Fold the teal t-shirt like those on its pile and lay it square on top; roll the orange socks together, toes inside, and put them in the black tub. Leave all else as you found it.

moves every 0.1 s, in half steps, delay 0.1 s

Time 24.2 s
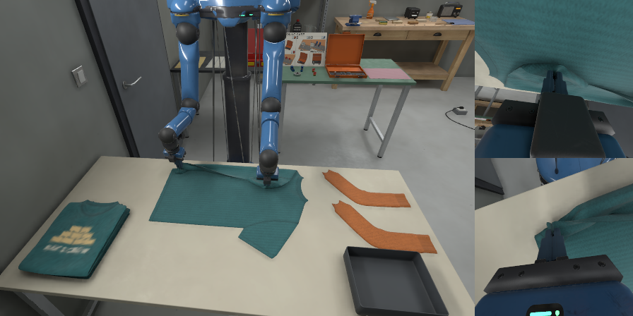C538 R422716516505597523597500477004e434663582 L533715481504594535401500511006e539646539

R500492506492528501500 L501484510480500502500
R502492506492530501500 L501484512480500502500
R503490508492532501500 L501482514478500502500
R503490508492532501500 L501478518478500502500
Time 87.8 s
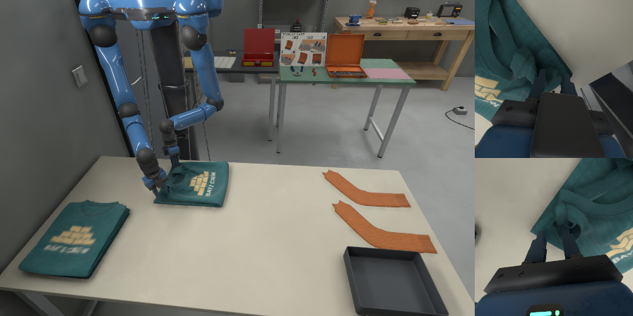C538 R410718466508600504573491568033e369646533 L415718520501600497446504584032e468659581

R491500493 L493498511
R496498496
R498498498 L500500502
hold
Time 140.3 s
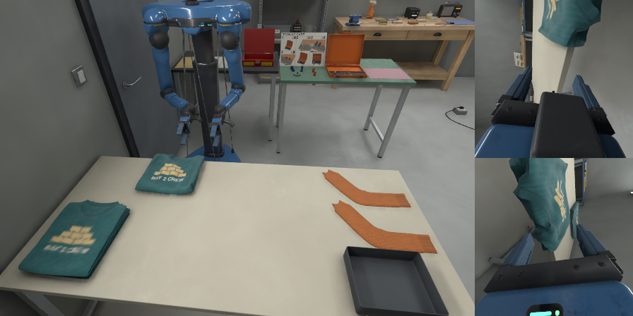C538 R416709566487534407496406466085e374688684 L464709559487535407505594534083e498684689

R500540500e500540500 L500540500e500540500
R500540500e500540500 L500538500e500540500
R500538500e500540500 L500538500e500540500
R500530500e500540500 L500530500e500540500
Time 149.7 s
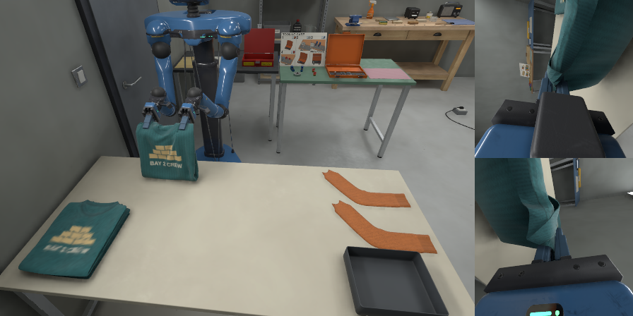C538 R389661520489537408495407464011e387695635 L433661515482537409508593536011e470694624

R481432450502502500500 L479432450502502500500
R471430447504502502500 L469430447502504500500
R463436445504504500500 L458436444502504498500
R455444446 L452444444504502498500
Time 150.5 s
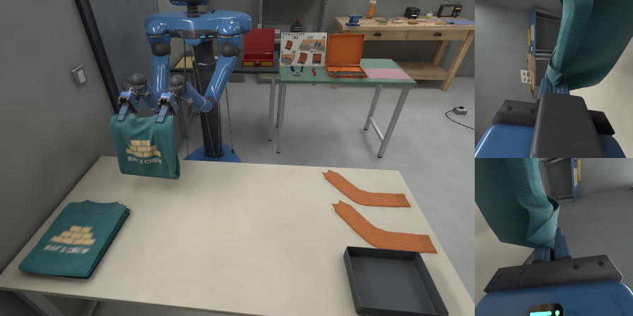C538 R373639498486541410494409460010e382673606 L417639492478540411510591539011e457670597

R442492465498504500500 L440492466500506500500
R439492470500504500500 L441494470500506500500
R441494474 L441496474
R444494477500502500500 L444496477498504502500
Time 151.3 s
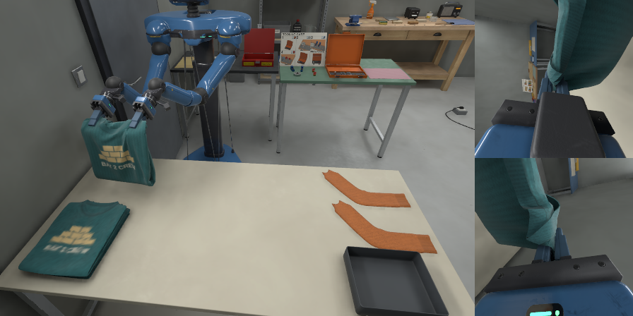C538 R348637485482540410492408461010e370664600 L393637480472541413513591538011e446653591

R479498494 L479498494
hold
hold
hold
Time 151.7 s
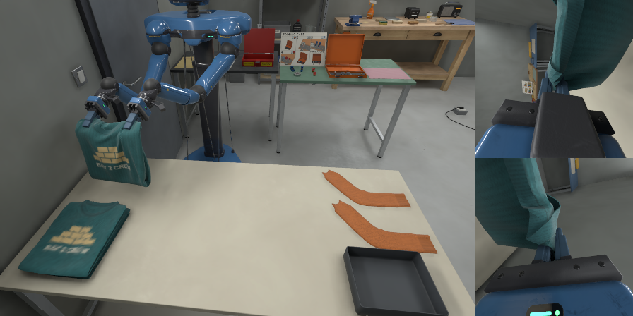C538 R344637484481540410492408461010e367662599 L389637478471541413513591538011e444649590

hold
hold
R500498502
L500498502
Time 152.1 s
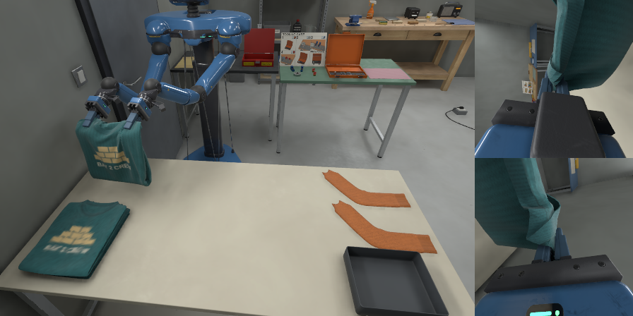C538 R344637484481540410492408461010e367662599 L389637479471541413513591538011e444650590

hold
hold
R500498502 L500498502
hold
hold
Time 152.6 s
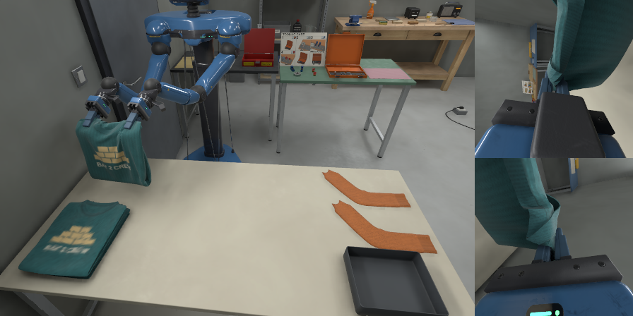C538 R345637484481540410492408461010e367662599 L389637479471541413513591538011e444650590

hold
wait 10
B502500500
B504499500
B507498500
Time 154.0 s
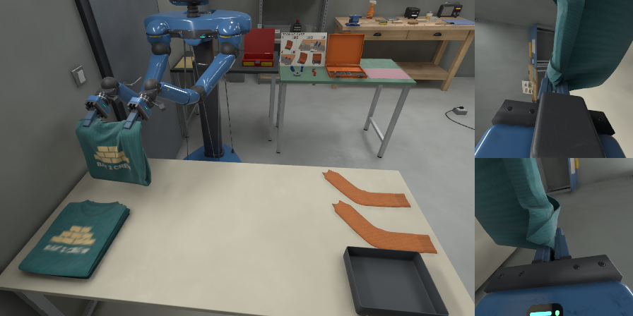C538 R345636484481540410492408461010e367662599 L389637478471540413513591538011e444650590

B509498500
B511498500
B513497500
B515496500
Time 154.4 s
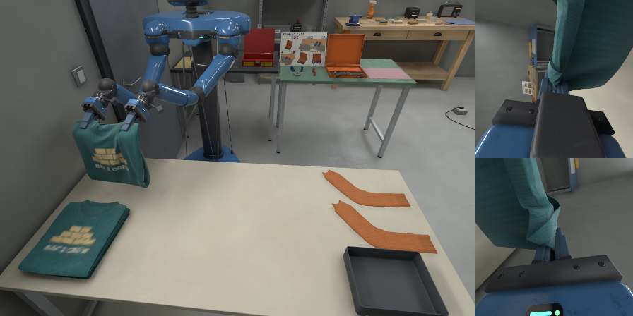C538 R343637480481540410492408461010e366662595 L387637474471541413513591538011e442650586

B517496501
B519496501
B521495500
B522495500
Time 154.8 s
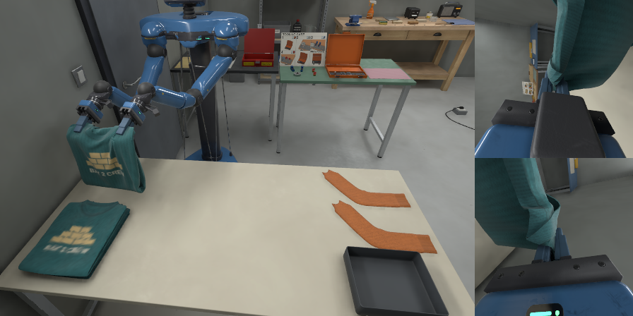C538 R340636472481540410492408461010e363662588 L385637467471541413513591538011e440650579

B524494500
B526494500
B527494501
B528494501
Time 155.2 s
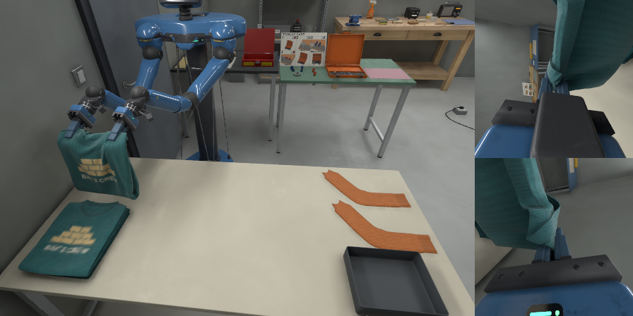C538 R337636462481540410492408461010e359662578 L381637456471541413513591538011e436650569

B529493500
B530493500
B530493500
B531493501
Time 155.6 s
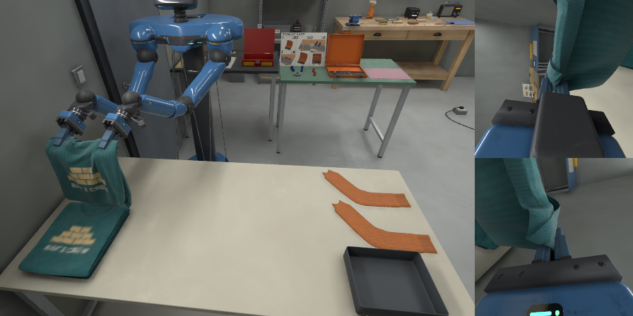C538 R332637449481540410492408461010e355662565 L377637444471541413513591538011e432650557

B532493501
B532493500
B532493500
B532493501
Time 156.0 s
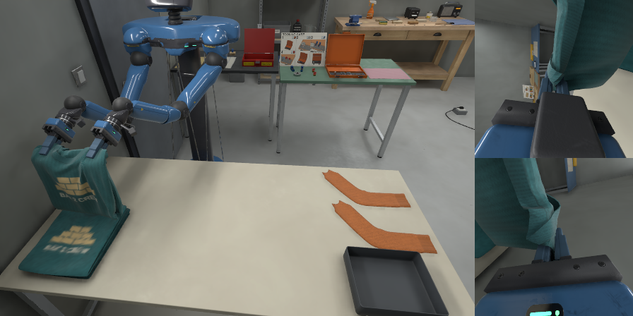C538 R328637435482540410492409461010e350662552 L372637430472541413513591538011e427650543

B532492501
B531492500
B530493500
B530494500
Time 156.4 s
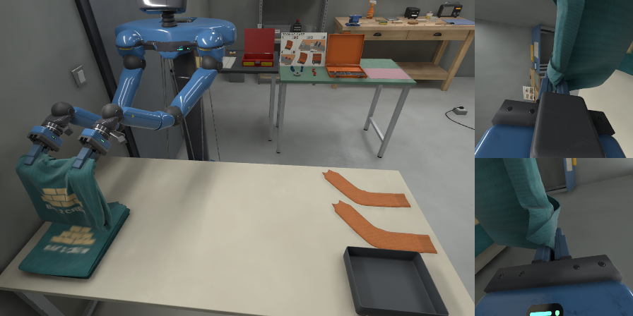C538 R323637422482540410492409460010e345662538 L367637416472541413513591538011e422650530

B529493500
B528493501
B527494501
B526494500
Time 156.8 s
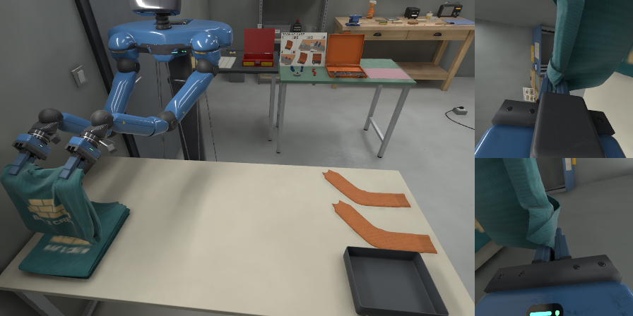C538 R319637409482540410492408460010e341662526 L364637404472541413513591538011e418650517

B524494500
B523495501
B522496500
B520496500
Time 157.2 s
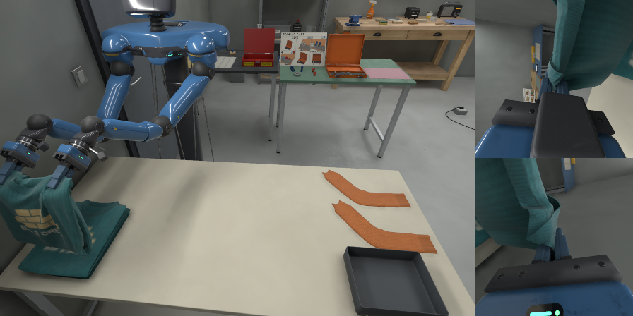C538 R315637399482540410492408461010e337662515 L360637394472541413513591538011e414650507

B517496500
B515496500
B514497500
B512497500
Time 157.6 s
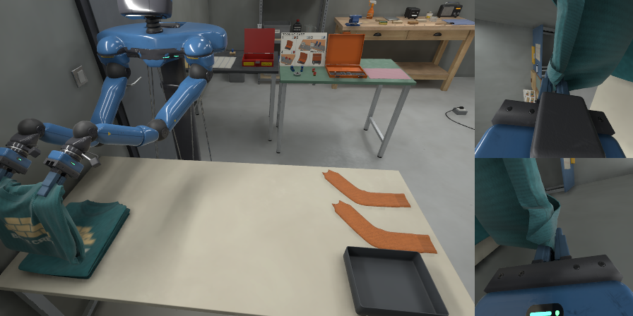C538 R313637392482540410492409460010e335662508 L357637387472541413513591538011e411650499

B509498500
B507498501
B505499500
hold
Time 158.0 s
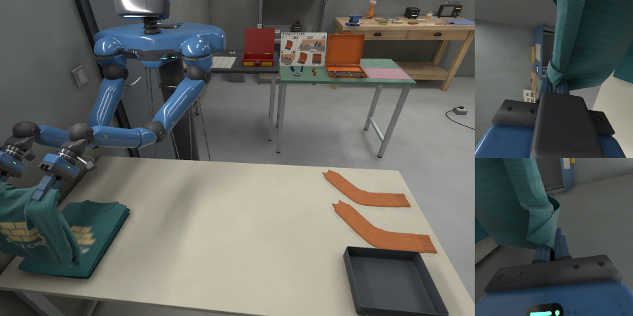C538 R312637388482540410492409460010e333662503 L356637383472541413513591538011e410650495

hold
hold
hold
hold
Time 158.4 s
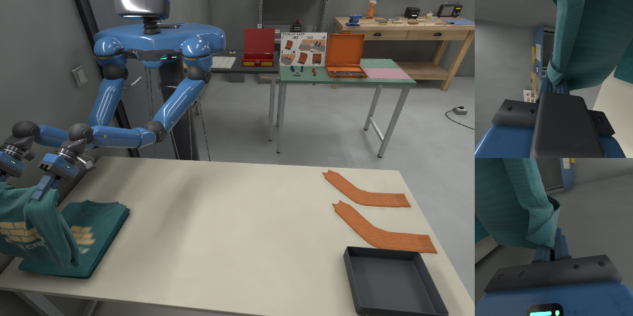C538 R311636388482540410492408461010e333662503 L356637383472541413513591538011e410650494

hold
hold
hold
hold
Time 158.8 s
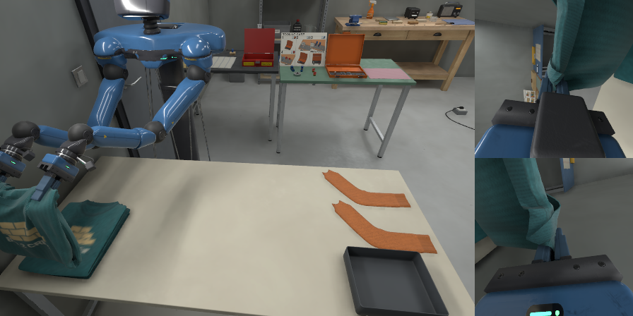C538 R311637388482540410492408460010e333662503 L356637383472541413513591538011e410650494

hold
hold
hold
R497508494 L497508494
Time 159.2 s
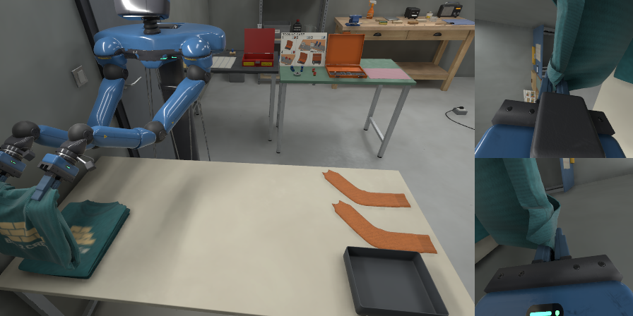C538 R311637388482540410492408461010e333662503 L356637383472541413513591538011e410650494

R493516489 L493518491
R491524487 L493524487
R493526487500498500500 L491526489
R495532490 L495532492
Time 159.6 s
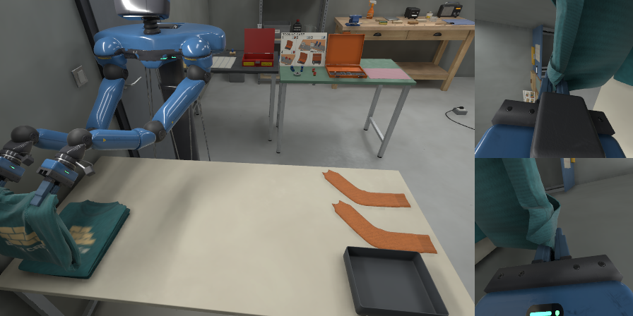C538 R310641385482540410492409460010e332662503 L355641380472541413513591538011e409649494

R496534496 L498536496500500502500
R498540504 L500542504
R501546510 L501546512
R503548514 L502548518
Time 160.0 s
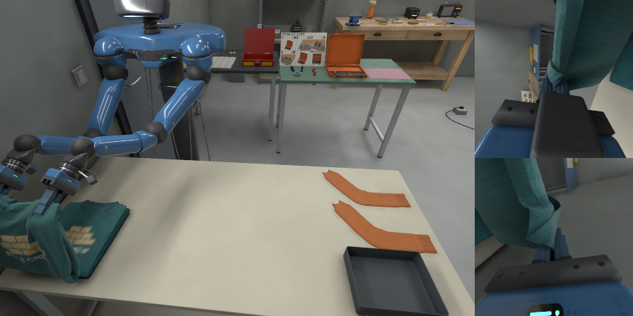C538 R309649385483540410492409460010e332665505 L354650380472540413512591539011e410651495

R504548520 L502546520500498500500
R504546528 L502546526
R505546534500498500500 L505544534500498500500
R505546538 L506546540500498500500
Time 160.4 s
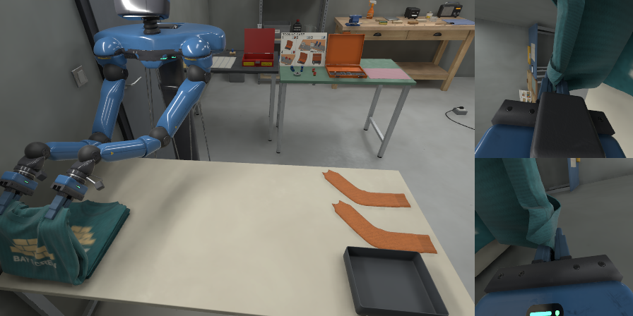C538 R310660390483540410492408460010e333673511 L354661385472541413512591539011e411660500

R506544542 L506544542500496498500
R506544546 L506544544
R506546548500498500500 L506544546500498500500
R506546546 L506546546500498500500
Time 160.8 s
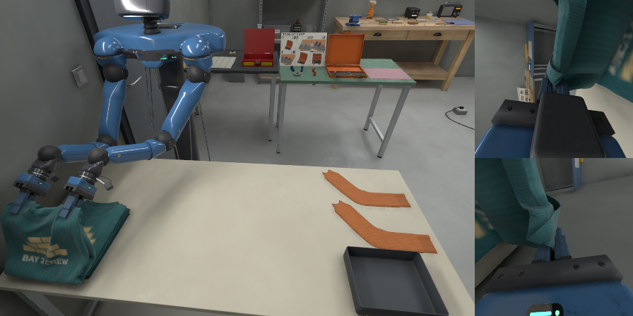C538 R311670399484540410493408460010e335682520 L356671394475541412512591539011e413671507

R504546544 L506546544500496500500
R504546544 L506544544
R506544544500498500500 L506544544500498500500
R506542544 L506542542500498500500
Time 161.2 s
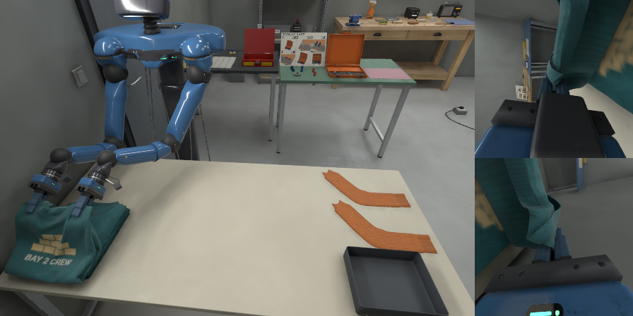C538 R313681409485540410493408460010e336690531 L357681404476540412511591539011e417680516

R506542542 L506540542500498500500
R506540542 L506538540
R506536540502498500500 L505538538500498500500
R505534536 L503536538
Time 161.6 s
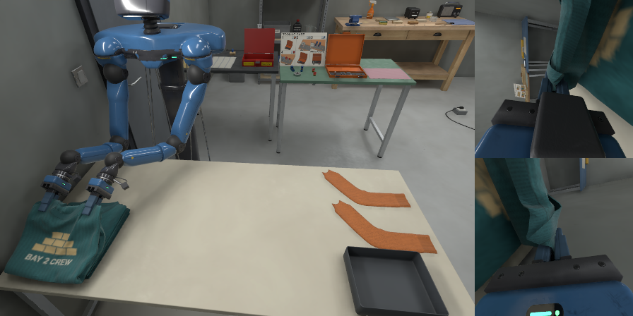C538 R314690418485540410493408460010e338696542 L359690413477540411510591539011e420687524

R505532534500498500500 L503532536500498500500
R505528532 L505530532
R505528532 L505526530500498500500
R504524528 L504524528
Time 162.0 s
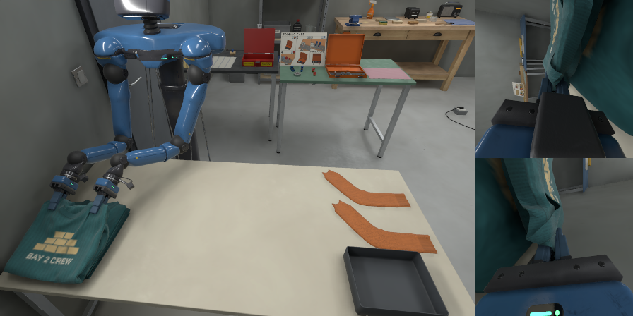C538 R315697426487541410494409460010e340700551 L359697421478540411509592539011e423691531

R502520524500498500500 L504522526
R502518520 L502518522500498500500
R502516518 L502514518
R503508510 L501508510
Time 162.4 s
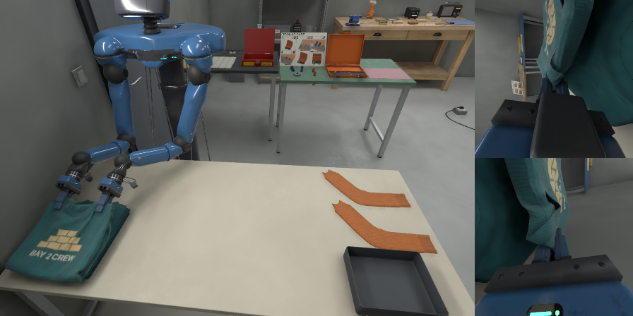C538 R316701431487541409494409460010e341701557 L360701426480540411509592539011e425694535

hold
hold
hold
hold
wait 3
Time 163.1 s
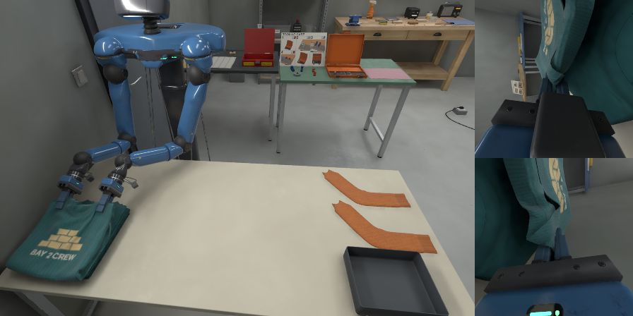C538 R316702431487540409494409460010e341702559 L360702427480540411509592539011e426695536

R501504506 L503504506
R501508512 L503508512
R502512520500498500500 L502512518502498500500
R502514524 L502512522
R502516526 L502516526500498500500
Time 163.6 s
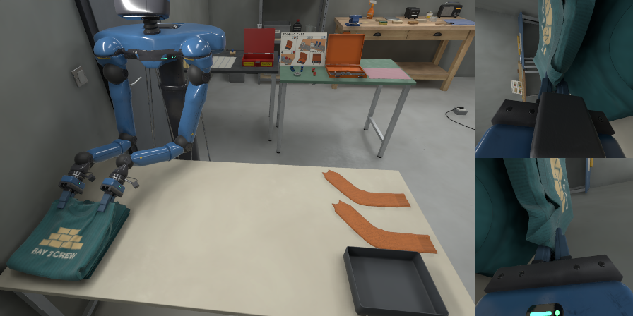C538 R316704434488541409495409460010e342702561 L361704429480541411509591540011e427695538

R502516526500498500500 L504518528500496500500
R504520528 L504520528
R504520528500498500500 L504518528500498500500
R502518526 L504518526500496500500
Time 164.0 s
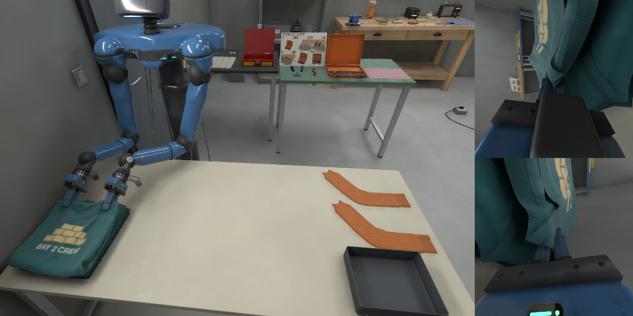C538 R317708440489541409495409460010e343703568 L361708434482541410508591540011e429697542

R502516522500498500500 L502516524
R502514518 L502516518
R501510514502498500500 L501512514
L501506508
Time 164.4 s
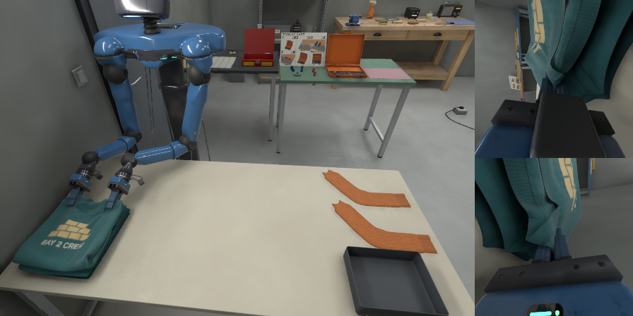C538 R317711444490540409495408460010e345704573 L362711439484541410507591540011e431699545

L500500504502498500500
hold
L500500500
hold
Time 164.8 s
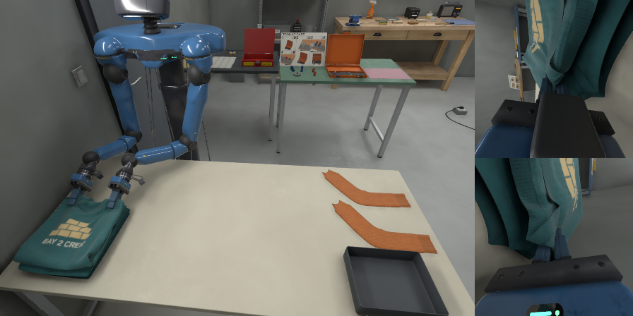C538 R317712445491541409496409459010e345704574 L362712440485541410507591541011e431699546

hold
R502500500500500500510 L500498500500500500510
R502498502500500500508 L500498500500500500508
R500498502
hold
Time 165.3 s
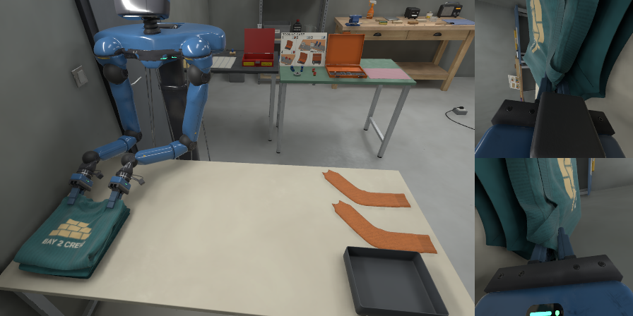C538 R318711445491541409496409460020e345704574 L362712440484541410507591540019e431699545

R500502500500500500508 L500500502500500500508
R500498500 L500498502
R500494500500500500514 L500494500500500500513
R500494500 L500494500
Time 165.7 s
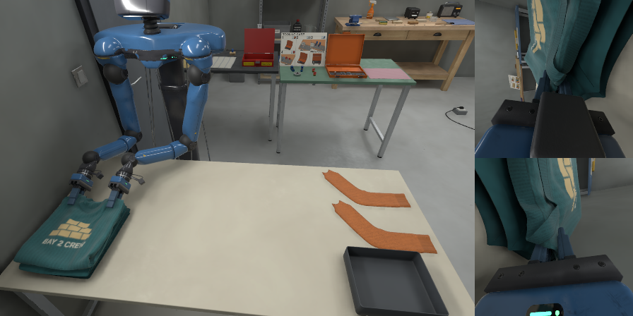C538 R317711445491540409496408460026e345704574 L362712440484541410507591540019e431699546

R500502504 L500494500
R501500506 L500500504
R501500510 L503500510
R502500518 L504500518
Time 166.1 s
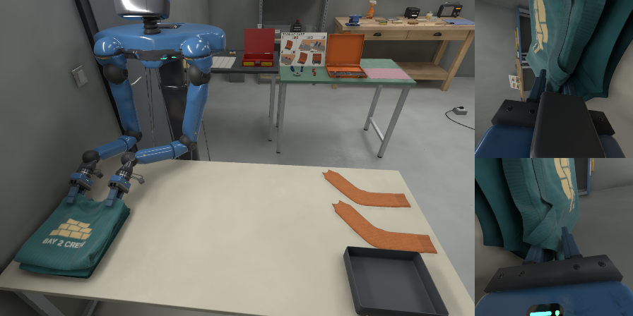C538 R318710446491540409496408460032e345704574 L362710441484541410507591540031e431699546

R502500526 L504498526
R503498534 L505496532
R506496540 L505494538
R506494542 L506494542
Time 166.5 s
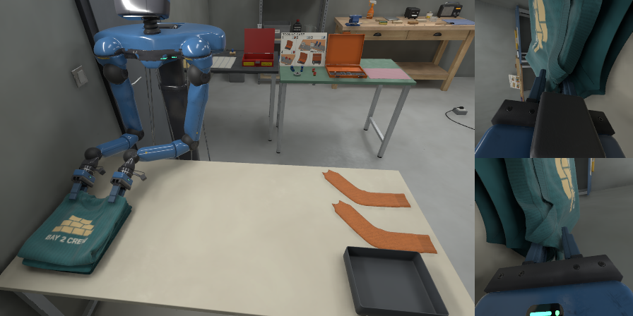C538 R318710452491540409496409460032e346704579 L363710447484541410507591540032e433700549

R506492546 L506492546500500500503
R506488550 L506488550
R507482554500500500505 L507482554500500500506
R507474556 L507474554
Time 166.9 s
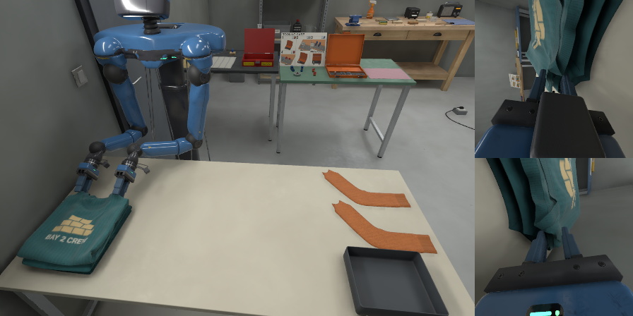C538 R320708462491541409496409460032e349703588 L365708457484541410507591541032e437702554

R507464554500500500510 L507464554500500500511
R506456550 L506454550
R505462536 L505462536
R503482516 L501482516
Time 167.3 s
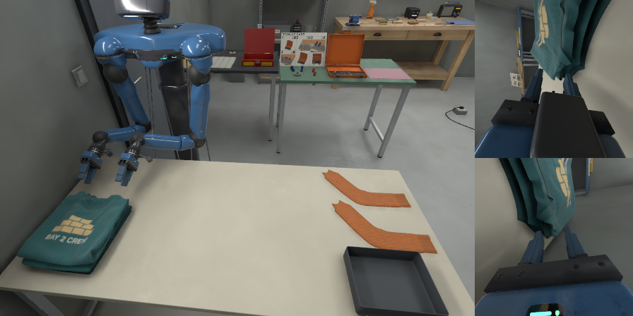C538 R321700474491541409496409460042e353702597 L366700469484541410507591540043e441703558

R500496502
hold
hold
hold
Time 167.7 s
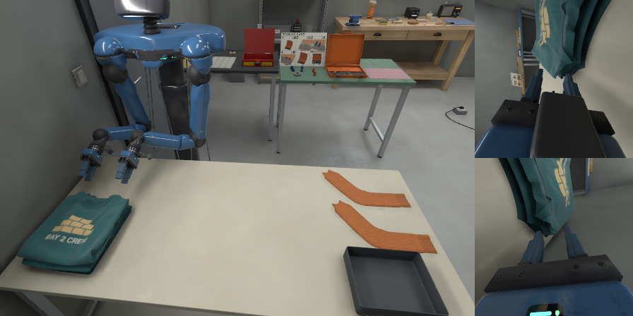C538 R321699475491541409496409459042e354701598 L366699470484541410507591541043e441703559

R500498500 L502498500
R500488500e500490500 L502490500e500490500
R500474500e500474500 L500474500e500474500
R500460500e500462498 L498460500e500462500
